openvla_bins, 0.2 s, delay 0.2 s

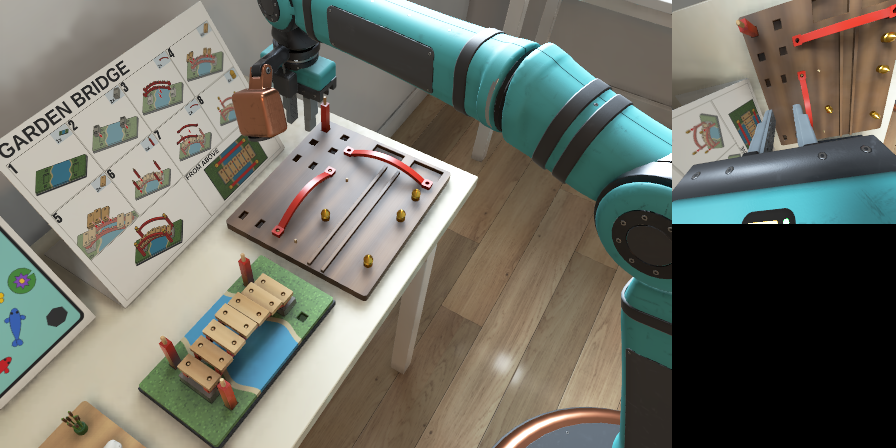R -58 -175 958, 0 63 78, 84 42 -34, 26. Camera 786, -1 -62 -79

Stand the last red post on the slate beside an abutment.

135 112 145 128 128 128 60
